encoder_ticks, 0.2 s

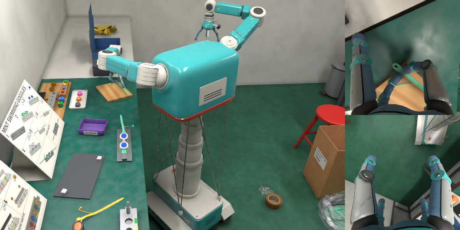R joints 116 104 -98 118 -67 94 169, 346 -420 254, -1 0 -100, 69 72 -1, 126, tips 0 -73 123, 72 0 123, 0 72 123, -72 0 123. L joints 84 27 -84 57 -88 77 -52, 577 128 13, 0 1 -100, -14 -99 -1, 7, tips 0 10 111, 90 0 114, 0 -10 111, -98 0 107. Torso joints 390. Base. Camera -1086 1114 1043, 62 -55 -55, -64 -77 4
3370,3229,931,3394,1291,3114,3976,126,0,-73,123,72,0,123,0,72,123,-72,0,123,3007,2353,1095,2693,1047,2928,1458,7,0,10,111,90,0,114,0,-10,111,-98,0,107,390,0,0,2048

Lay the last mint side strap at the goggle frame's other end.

3370,3229,931,3394,1291,3114,3976,126,0,-73,123,72,0,123,0,72,123,-72,0,123,3009,2354,1096,2693,1049,2931,1458,0,0,7,108,91,0,113,0,-6,108,-99,0,106,390,0,0,2048
